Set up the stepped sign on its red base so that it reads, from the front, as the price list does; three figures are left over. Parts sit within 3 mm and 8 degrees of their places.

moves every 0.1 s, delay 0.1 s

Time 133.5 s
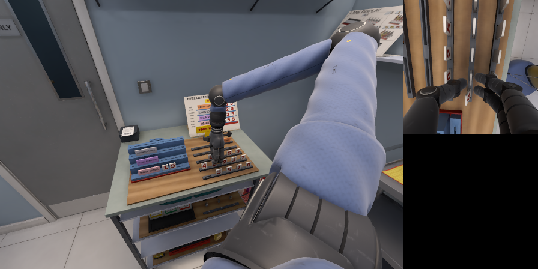C534 R517644411500600502530502405014t500481676i515518678m485517678e610508381 E449533

hold
R500503498
R500508498
R500511499
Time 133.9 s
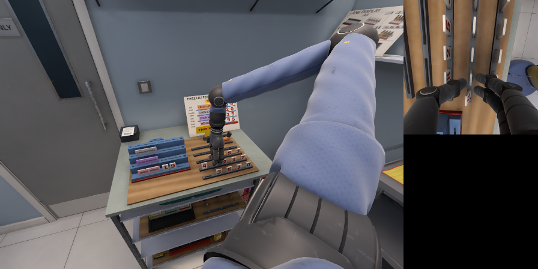C534 R517645411500600502530502405014t500481676i515518678m485517678e610509382 E449533

R500510499t500502501i500498500m500498500
R500507499t500502499i500497499m500498499
R500503498t500502500i500498500m500498500
R500500498t500503499i500497499m500497499
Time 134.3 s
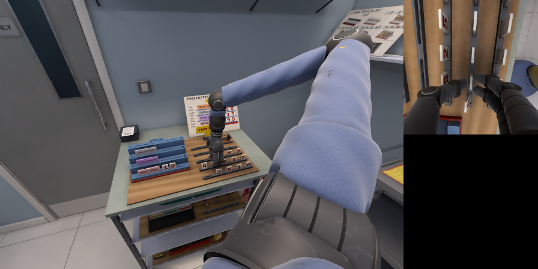C534 R517650412500600502530502404011t500482676i515516678m485516678e610513383 E449533

Rt500500501i500500501m500500501
Rt500502499i500497499m500498499
Rt500502500i500497500m500498500
Rt500504500i500495500m500495500
Rt500503501m500497501
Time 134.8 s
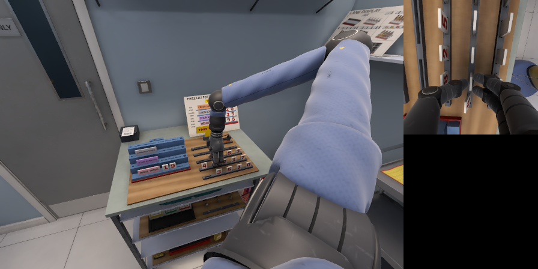C534 R517650411500600502530502405007t500484676i515513678m485514677e610513383 E449533

Rt500503500i500496500m500496500
Rt500501499i500499499m500499499
Rt500505497i500496498m500496498
Rt500510496i500493497m500493497
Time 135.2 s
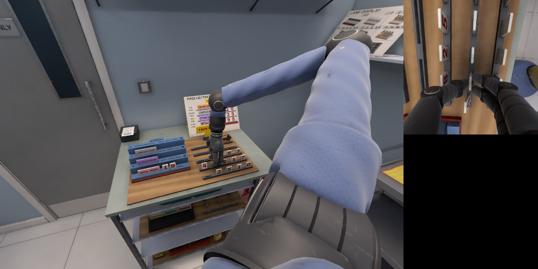C534 R517650411500600502530502405003t500486676i515511678m485512678e610513383 E449533

Rt500511496i500492497m500492497
Ri500492497
Ri500491497m500492497
Ri500491496
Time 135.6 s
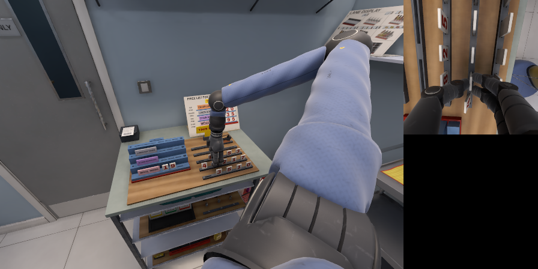C534 R517650411500600502530502405000t500488676i515511678m485511678e610513383 E449533

hold
R500497499
R500492499
R500484498
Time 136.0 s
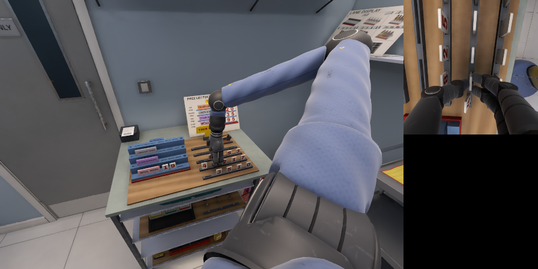C534 R517649411500600502530502405000t500488676i515510678m485511678e610513383 E449533

R499470498
R497460497
R487462495501500500500
R478472493502500500500
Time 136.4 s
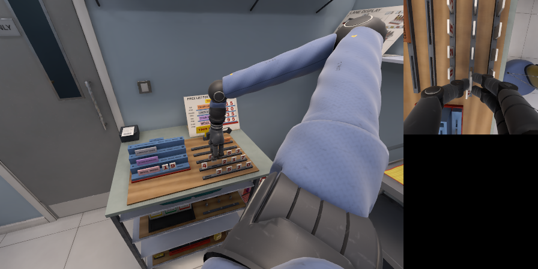C534 R516636411500600503530503405000t500488676i515510678m485511678e610505379 E449533

R470485492502500501500
R468494492502500501500e486515517
R468499492502500501500
R468499491503501501500
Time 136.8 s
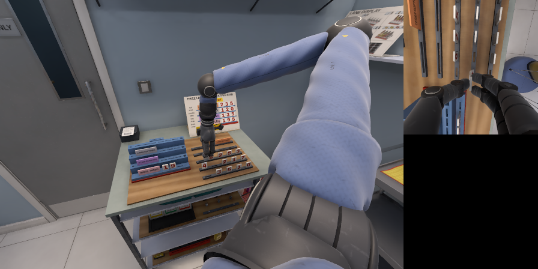C534 R504631408499600506530506405000t500488676i515510678m485511678e605505384 E449533

R468497490503501501500e469483511
R468497490503500502500e467477507
R466497491503500502500e468483508
R463499492503500502500e464488510
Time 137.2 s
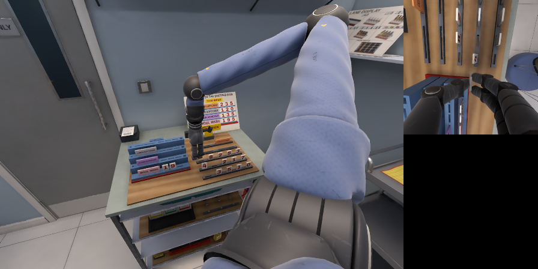C534 R489631405498599511529511405000t500488676i515510678m485511678e590498389 E449533

R460501492504500502500e458487511
R463508495503500502500e460493512
R471517501502500502500e467503513
R482521506e480510512
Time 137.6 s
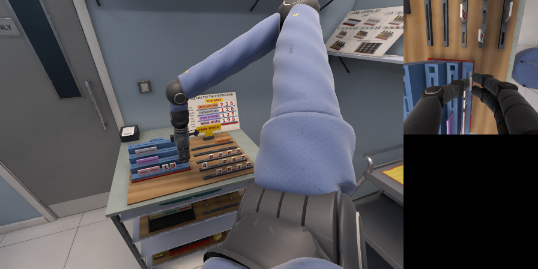C534 R473634403497599515529515405000t500488676i515510678m485511678e570491394 E449533

R493517506501500502500
R499509504
R501503501
R500500499
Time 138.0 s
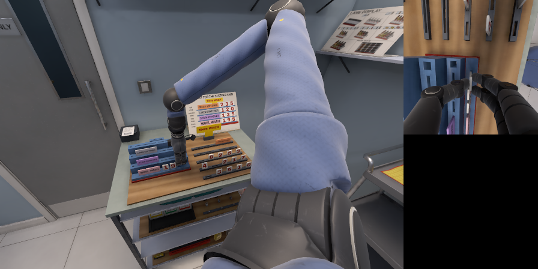C534 R470641405495599516528516406000t500488676i515510678m485511678e563494397 E449533

hold
R500499499
hold
hold
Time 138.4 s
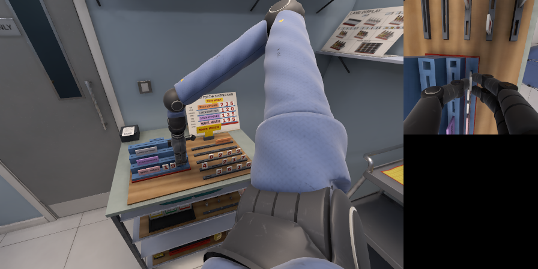C534 R470641405495599516528517406000t500488676i515510678m485511678e563494397 E449533

hold
hold
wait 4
R501499498499500500500
R500500498499501500500
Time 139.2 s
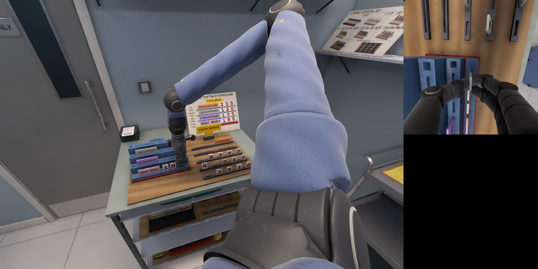C534 R470641405495599516528517406000t500488676i515510678m485511678e563494397 E449533

R500502498499501499500
R500502498499501499500
R499503498
R500503499
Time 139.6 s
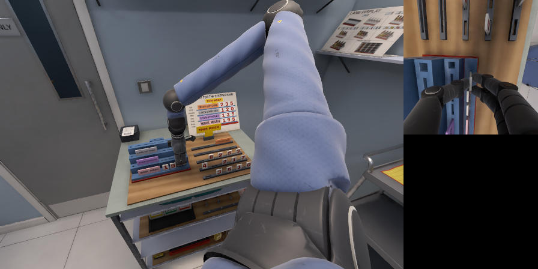C534 R470643405496599514527515405000t500488676i515510678m485511678e562494398 E449533

R500502499
R500502498
R500501498
R500501499
